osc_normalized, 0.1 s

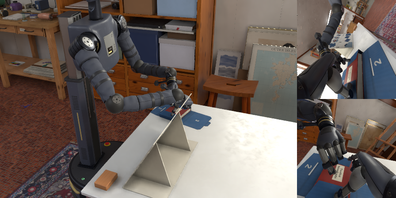R 523 -33 788, -25 28 -93, 45 88 14, 77, tips 17 -18 120, 15 103 124, 6 43 74, -10 40 66, -22 39 60. L 484 -9 788, 44 -41 -80, 9 91 -41, 43, tips 13 -6 111, 15 -84 116, 6 -44 74, -10 -40 66, -21 -39 60. Base. Camera 829 -1519 1666, -28 84 -47, 96 29 -4

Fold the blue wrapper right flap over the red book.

[-0.002, 0.009, -0.024, -0.074, 0.036, 0.036, -0.56, -0.003, 0.015, 0.000, 0.000, 0.000, 0.000, 0.000, 0.000, 0.000, 0.000, 0.000, 0.000, 0.000, 0.000, 0.000, 0.000, 0.000, 0.000, 0.000, 0.000, 0.000, 0.02, 0.000, 0.000, 0.000, 0.000, 0.000, 0.000, 0.000, 0.000, 0.000, 0.000, 0.000, 0.000, 0.000, 0.000, 0.000, -0.001, 0.000, -0.001]
